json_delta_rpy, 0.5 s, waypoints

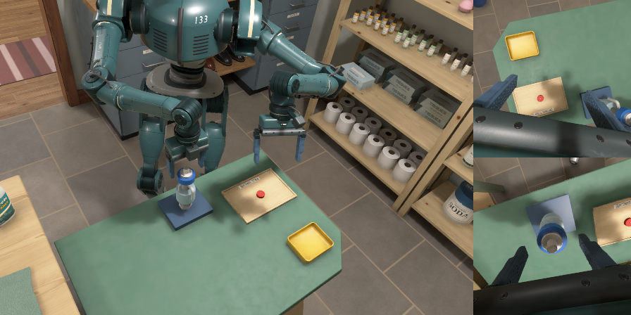R 496 61 203, 0 0 -100, -54 84 0, 84. L 499 314 284, 37 7 -93, 18 -98 0, 110. Base. Camera 1240 127 1038, -69 7 -72, -2 99 11

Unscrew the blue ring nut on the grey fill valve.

{"right": {"position": {"x": -0.7, "y": -0.2, "z": -31.2}, "rotation": {"roll": 0.0, "pitch": -0.1, "yaw": 0.0}}, "left": {"position": {"x": -0.1, "y": -0.2, "z": 0.1}}, "base": {"forward": 0.0, "left": -0.1, "turn_left": 0.0}}
